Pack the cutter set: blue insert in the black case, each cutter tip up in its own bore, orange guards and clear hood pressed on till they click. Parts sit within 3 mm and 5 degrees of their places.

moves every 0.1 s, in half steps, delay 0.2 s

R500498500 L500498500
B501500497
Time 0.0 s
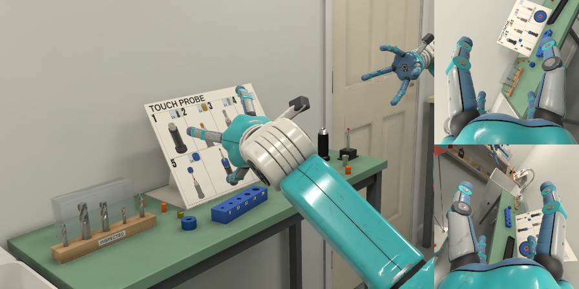C515 R608546569424518437439514578126t500427623i572500623m500572623r428500623e690586570 L503549446478512597596518520126t500573623i573500623m500427623r427500623e563581356

B502500487
B503500473
R504498499 B505499460
L501498502 B507498448
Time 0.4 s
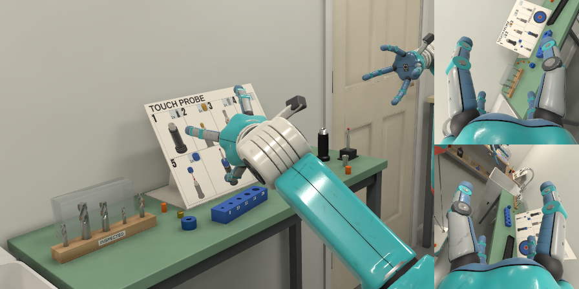C515 R610546570423518439440514579126t500427623i572500623m500572623r428500623e690586570 L502549449480512597597518518126t500573623i573500623m500427623r427500623e561581357

B508498439
B509497432
L500498500 B510496429
B511494427
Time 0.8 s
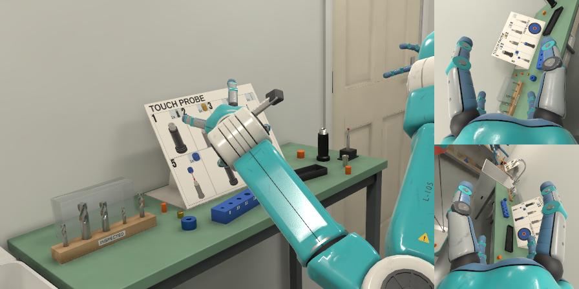C515 R625547575414518452454515587126t500427623i572500623m500572623r428500623e703586562 L500549472496512599598518502126t500573623i573500623m500427623r427500623e545581370

B511493428
B511492431
R500496497 B510489439
B509488448
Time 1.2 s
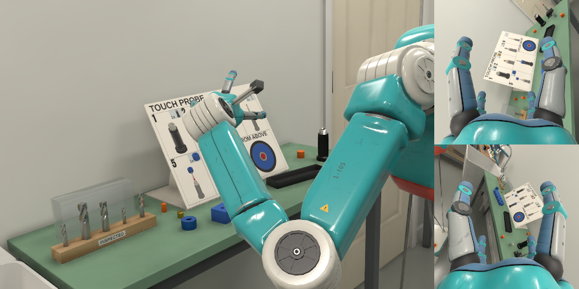C515 R648547577405518473476514596126t500427623i572500623m500572623r428500623e721586547 L502549507519512597596518479126t500573623i573500623m500427623r427500623e522581396

B509486451
B508485460
L500498497 B507484472
B506483481
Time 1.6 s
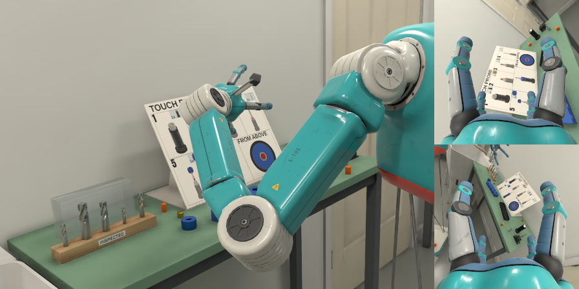C515 R664546575402518490492514599126t500427623i572500623m500572623r428500623e732586532 L509549531536512593591518463126t500573623i573500623m500427623r427500623e508581421

R500498500 B505483491
L499496498
L499496496
hold
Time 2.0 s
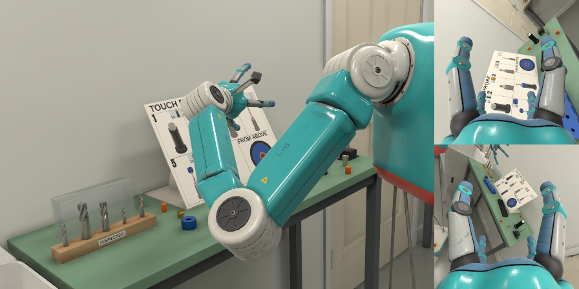C515 R668547575402518494496515599126t500427623i572500623m500572623r428500623e734586527 L511550538539512591589518459126t500573623i573500623m500427623r427500623e505581429

hold
hold
L494496499500500490500t500492500i491500500m500509500r509500500 B500500500
L489492499499498480500t500488500i488500500m500512500r512500500
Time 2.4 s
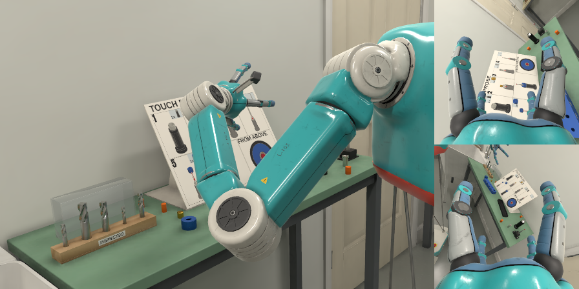C515 R668546575402518494496514599126t500427623i572500623m500572623r428500623e734586527 L510549537539512591589518459126t500573623i573500623m500427623r427500623e505581429

L480488498499496467500t500489500i489500500m500511500r511500500
L468486502499494454500t500491499i490500499m500510499r510500499
L459482507499492444500t500494500i496500500m500504500r504500500
L454478506499490442500i496500500m500504500r504500500
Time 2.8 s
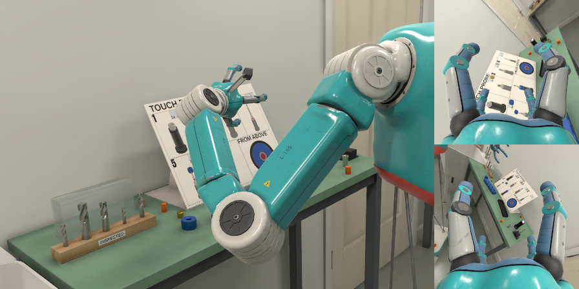C515 R668546574402518494496514599126t500427623i572500623m500572623r428500623e734586527 L507548537539505592592500461109t500561623i561500623m500439623r439500623e506582429

L447476507500486439500t500498502i489500501m500511501r511500501
L442476511500486439500t500503500i498500500m500502500r502500500
L440476515500486439500t500499500i497500500m500503500r503500500
L438478519500484439500t500487499i484500499m500516499r516500499
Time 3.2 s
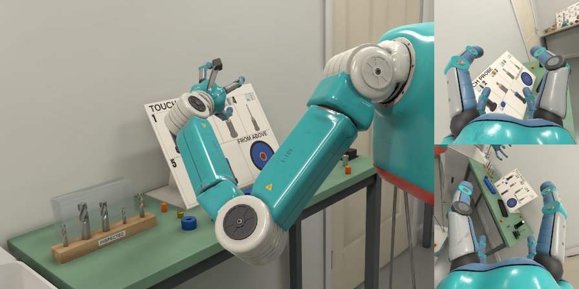C515 R668546575402518494496514599126t500427623i572500623m500572623r428500623e734586527 L496543539529489595586460469096t500556624i553500624m500447624r447500624e507585431

L438480521500484439500t500498499i503500499m500497499r497500499
L439482523500484439500
L440484525498482440500e458446482
L442488523498482440500e445416472
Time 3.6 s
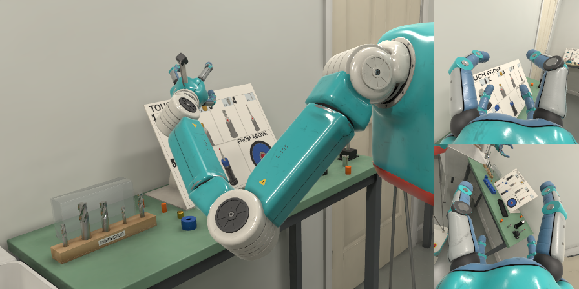C515 R668546575402518494496514599126t500427623i572500623m500572623r428500623e734586528 L482539544511480597562425477085t500551623i547500623m500453623r453500623e505583433

L449490523498484443500i502500500m500498500r498500500
L456494525498486446500
L460498527498484446500e439342497
L458502528499482442500e454358519
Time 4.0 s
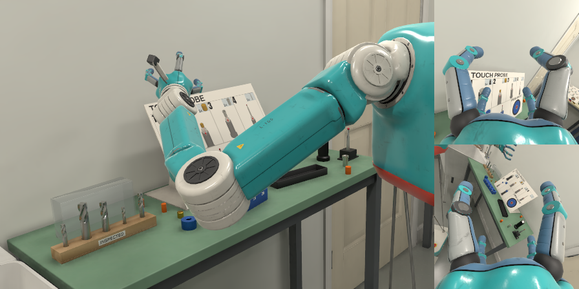C515 R668546575402518494496514599126t500427623i572500623m500572623r428500623e734586528 L470537549490481598527405484098t500556623i555500623m500445623r445500623e493565428

L458506528498480440500e468384533
L464508526497480441500e477406539
L470512524495478440500e486422540
L476514522497478438500e491432543
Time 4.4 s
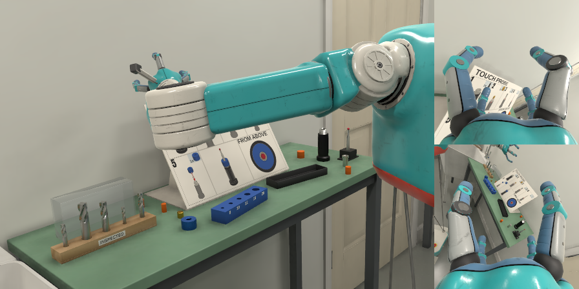C515 R668546575402518494496514599126t500427623i572500623m500572623r428500623e734586528 L460539555471490595487402486098t500556623i556500623m500444623r444500623e483536431

L482518517498478440500
L488522514497476441500
L493522511497474441500
L497528505498474443500e499468537
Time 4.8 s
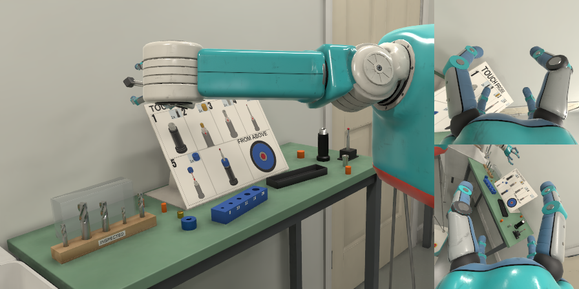C515 R668547575402518494496514599126t500427623i572500623m500572623r428500623e734586528 L455543559455509589448416482098t500556623i556500623m500444623r444500623e481521440

L498530501498472443500e494502525
L503534498499470444500
L509538493498470446500
L515540490498468446500
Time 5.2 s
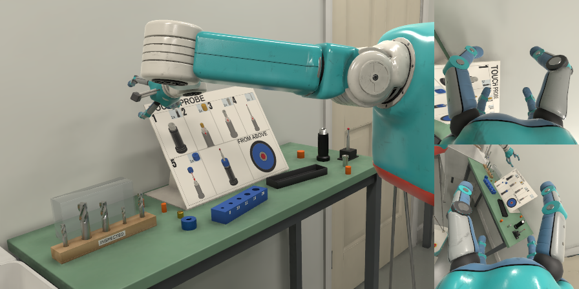C515 R668546575402518494496514599126t500427623i572500623m500572623r428500623e734586528 L453550559445531578423445468098t500556623i556500623m500444623r444500623e480514447

L520542489499466447500
L523546487499464447500
L527548486499464447500
L532550485499462450500
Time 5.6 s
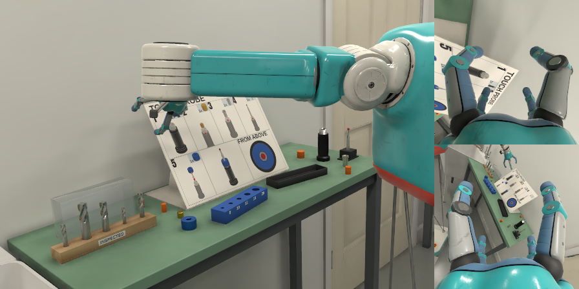C515 R668546575402518494496514599126t500427623i572500623m500572623r428500623e734586528 L457560557444553564418477448098t500556623i556500623m500444623r444500623e478522451

L538552483497460451500
L543554484494460451500
L550556486493460452500
L556558486491460453500
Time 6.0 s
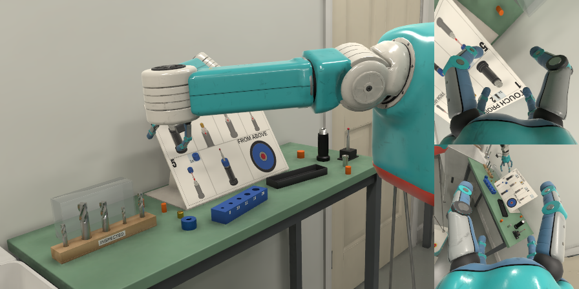C515 R668546575402518494496514599126t500427623i572500623m500572623r428500623e734586528 L465572553452574547433505425098t500556623i556500623m500444623r444500623e478532456

L564560487489458455500
L571560487488456456500
L581560486485456456500e514548540
L590560487482456458500e518548545
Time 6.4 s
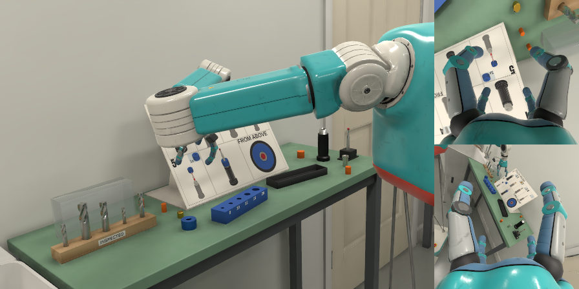C515 R668546575402518494496514599126t500427623i572500623m500572623r428500623e734586528 L478586550469590529464517408098t500556623i556500623m500444623r444500623e479543463

L590556487479460463500
L585548488479464468500
L572536491483472475500
L552526492486480483500
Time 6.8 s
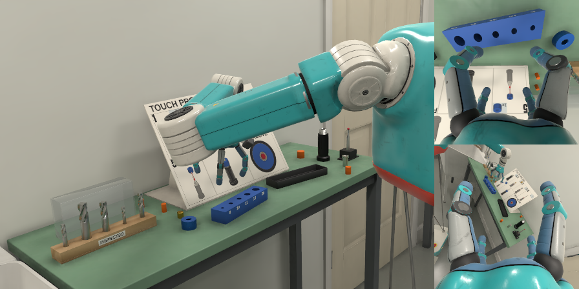C515 R668547575402518494496514599126t500427623i572500623m500572623r428500623e734586527 L497599547490599509499509400098t500556623i556500623m500444623r444500623e482554472

L531512494491488492500
hold
L502498499499500498500
hold
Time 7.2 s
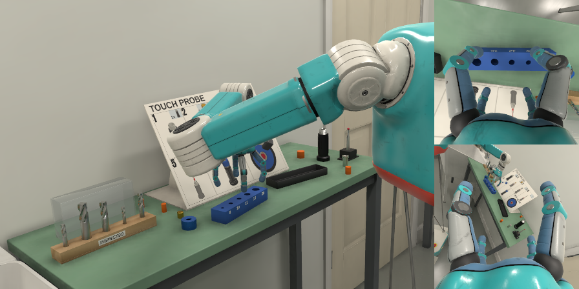C515 R668546575402518494496514599126t500427623i572500623m500572623r428500623e734586527 L507604546499600500513500401098t500556623i556500623m500444623r444500623e486560477

Lt500498500i499500500m500501500r501500500
L500502497t500493500i494500500m500506500r506500500
L499508496t500494500
L498518494i494500500m500506500r506500500
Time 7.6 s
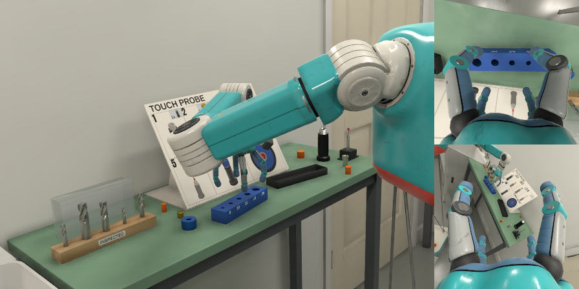C515 R668546575402518494496514599126t500427623i572500623m500572623r428500623e734586528 L507604546500600500513499401097t500555623i555500623m500445623r445500623e486561478

L496526495498500501500i494500500m500506500r506500500
L498532497i495500500m500505500r505500500
L498534497t500499500i495500500m500505500r505500500
L499530496t500497500i495500500m500505500r505500500
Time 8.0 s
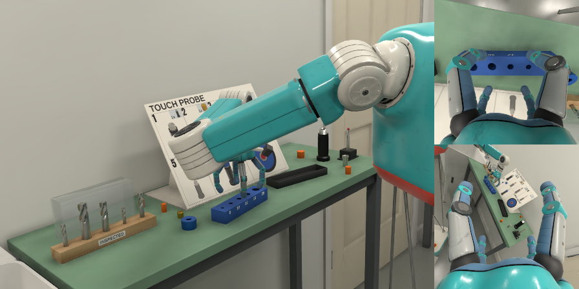C515 R668546575402518494496514599126t500427623i572500623m500572623r428500623e734586528 L507609545500600499513499401085t500550623i548500623m500452623r452500623e487562477

L500522497t500496500i495500500m500505500r505500500
L502514499t500496500i495500500m500505500r505500500
L500508500t500495500i495500500m500505500r505500500
Lt500495500i495500500m500505500r505500500
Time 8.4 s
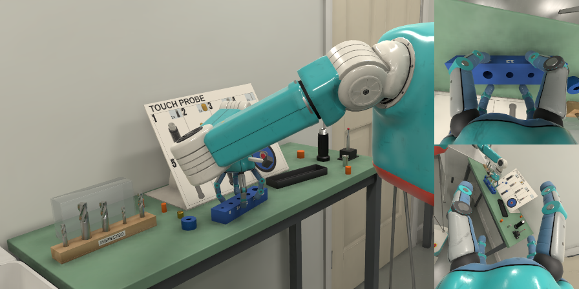C515 R668546575402518494496514599126t500427623i572500623m500572623r428500623e734586527 L507615544500600499513499401076t500547623i543500623m500457623r457500623e488565476

Lt500495500i500500501m500505500r505500500
Lt500495500i501500500m500505500r505500500
Lt500495500i501500500m500499500r500500501
Lt500499500i497500499m500501500r501500500
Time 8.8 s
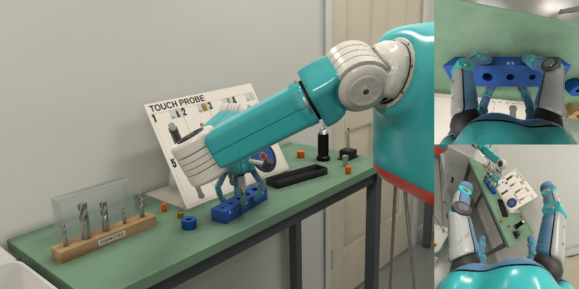C515 R668546575402518494496514599126t500427623i572500623m500572623r428500623e734586527 L507616545500600499513499401066t500541623i541500623m500462623r462500623e488565476

Lt500488497i480500495m500519495r519500495
Lt500477493i465500487m500535486r535500486
Lt500470488i458500480m500542478r542500478
Lt500471489i460500481m500540480r540500479
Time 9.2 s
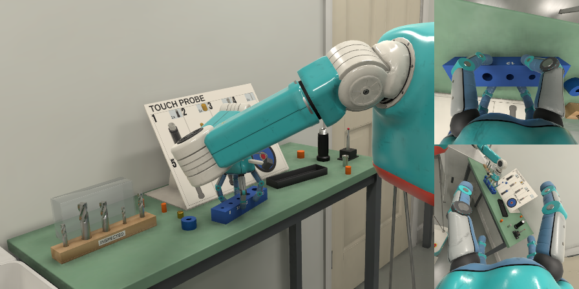C515 R668546575402518494496514599126t500427623i572500623m500572623r428500623e734586527 L506616545500600499513499401062t500539623i538500623m500464623r464500623e488565475

hold
L502488499
L502476499
L507466509500502500500
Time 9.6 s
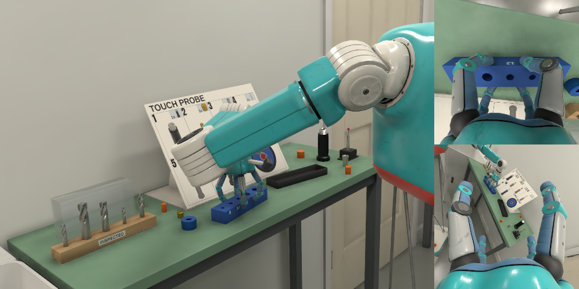C515 R668546575402518494496514599126t500427623i572500623m500572623r428500623e734586527 L507616544500600499513499401059t500537622i537500622m500465622r466500623e488565475

L519464523500504500500
L536464543500508500500
L551464561500512500500
L563468575500514500500
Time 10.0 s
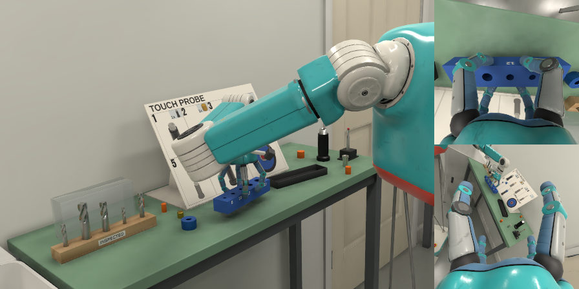C515 R668546575402518494496514599126t500427623i572500623m500572623r428500623e734586527 L509610548500600499510499401059t500537622i537500622m500465622r466500623e488564479

L568474582500516500500e536482594
L569482580502518499500e541476593
L569486580503518500500
L572490578503516500500
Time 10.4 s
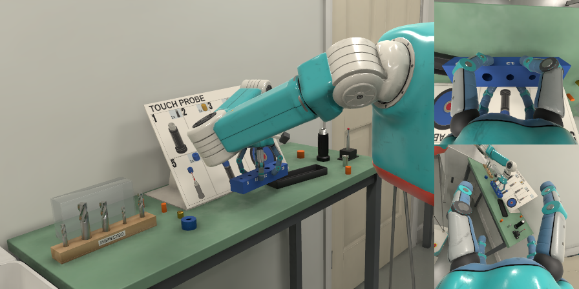C515 R668546575402518494496514599126t500427623i572500623m500572623r428500623e734586527 L522605565499600498499498400059t500537622i537500622m500465622r466500623e495562497

L574492579502516499500
L574496577502516499500
L574496574503516500500
L564498561501512502500
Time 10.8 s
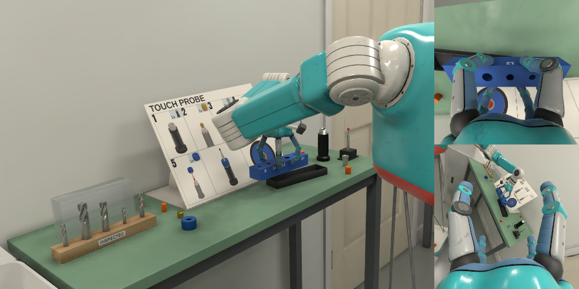C515 R668546575402518494497514599126t500427623i572500623m500572623r428500623e734586527 L538604583500600499487499401058t500537622i537500622m500465622r466500623e507559515

L548500544500508500500
L528506526
L513512510502502499500
L504512502
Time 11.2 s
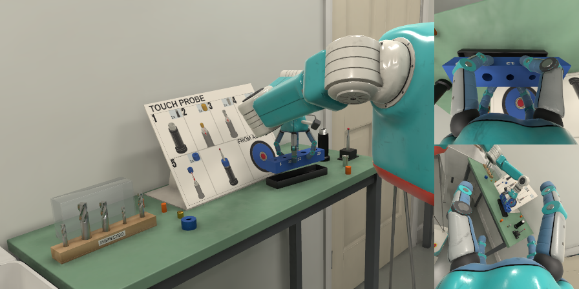C515 R668547575402518494496515599126t500427623i572500623m500572623r428500623e734586527 L550605595500600499479499402058t500537622i537500622m500465622r466500623e522556528

hold
hold
hold
hold
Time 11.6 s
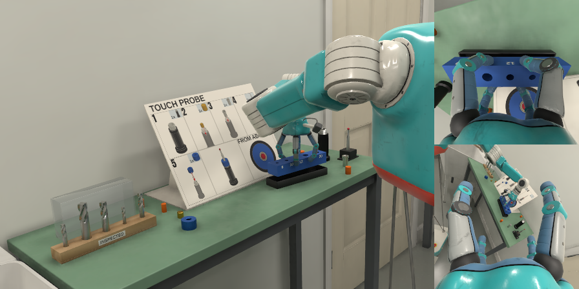C515 R668546575402518494496514599126t500427623i572500623m500572623r428500623e734586527 L551607596500600500478500402058t500537622i537500622m500465622r466500623e525556529

hold
L500494497
L502492496
hold
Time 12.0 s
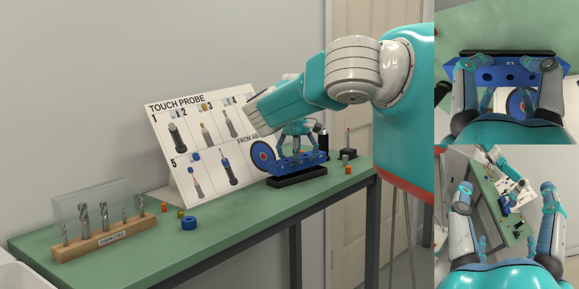C515 R668546575402518494496514599126t500427623i572500623m500572623r428500623e734586527 L551607596500600500478500402058t500537622i537500622m500465622r466500623e525556529

L500496497
L499496498
L499496498
L500500500501500502500
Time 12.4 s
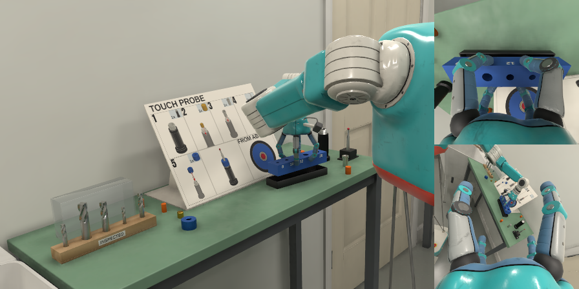C515 R668546575402518494496514599126t500427623i572500623m500572623r428500623e734586527 L551607596500600500478500402058t500537622i537500622m500465622r466500623e524556528

L500506500
L500510500
L500510500
L499508498500500503500
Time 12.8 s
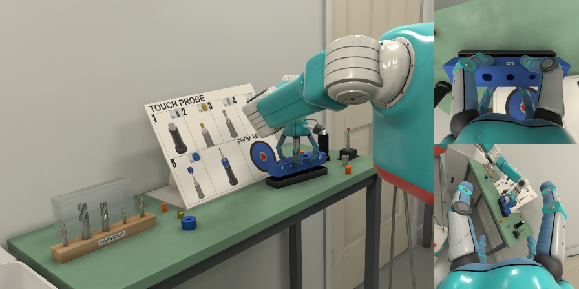C515 R668546575402518494496514599126t500427623i572500623m500572623r428500623e734586527 L551608596500600500478500402058t500537622i537500622m500465622r466500623e525557528

L499504498
L502504499
L502504499
L500504497
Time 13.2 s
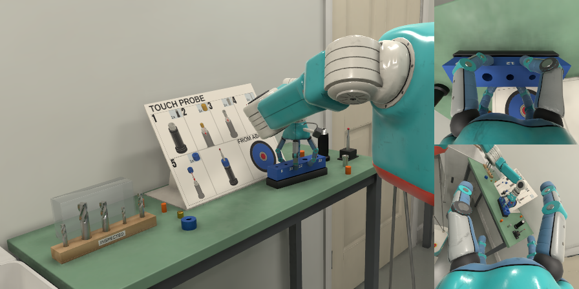C515 R668546575402518494496514599126t500427623i572500623m500572623r428500623e734586527 L550611596499600500478500402058t500537622i537500622m500465622r466500623e526557528

L500504497
Lm499539480r539499479
Li461499482m499539480r539499479
Li461499482m499539480r539499479
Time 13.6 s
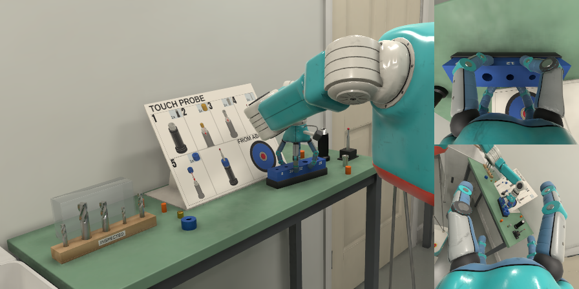C515 R668546575402518494496514599126t500427623i572500623m500572623r428500623e734586527 L551612596499600500478500402058t500537622i537500622m500465622r466500623e526558528

Lm499539480r539499479
Li461499481m499539480r539499479
L499500498i461499481m499539480r539499479
L499504498i461499481m499539480r539499479
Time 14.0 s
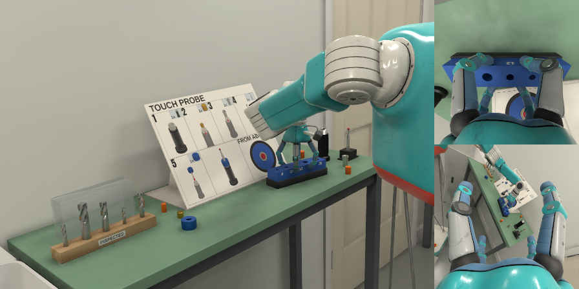C515 R668546575402518494496514599126t500427623i572500623m500572623r428500623e734586527 L551612596499600500478500402058t500537622i537500622m500465622r466500622e526558528

L500508497i461499482m499539480r539499479
L502510499i461499482m499539480r539499479
L502508499i461499482m498539480r539499479
L502504499i461499481m498539480r539499479
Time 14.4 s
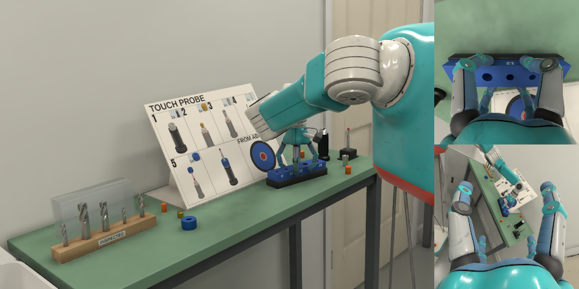C515 R668546575402518494496514599126t500427623i572500623m500572623r428500623e734586527 L550614596499600500478500402058t500537622i537500622m500465622r466500622e526559528

Li461499482m498539480r539499479
Li461499482m498539480r539499479
Li461499482m498539480r539499479
Li461499482m498539480r539499479
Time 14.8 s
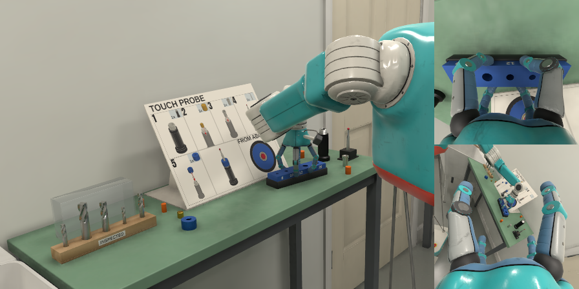C515 R668546575402518494496514599126t500427623i572500623m500572623r428500623e734586527 L551615596499600500478500402058t500537622i537500622m500465622r466500622e527559528

L499500498t500480494i471499490m499529489r529499488
Lt500494499i491500499m500509498r509500498
Lt500501500i501500500m500499500r499500500
Lt500502500i502500500m500498500r498500500
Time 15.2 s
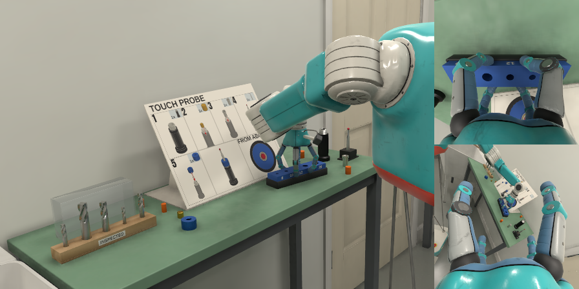C515 R668546575402518494496514599126t500427623i572500623m500572623r428500623e734586527 L551615596499600500478500402059t500537622i537500622m500465622r465500622e527559528

Lt500503500i503500500m500498500r497500500
Lt500504500i504500500m500496500r495500500
Lt500510500i511500500m500488500r487500500
Lt500511500i512500500m500487500r485500500
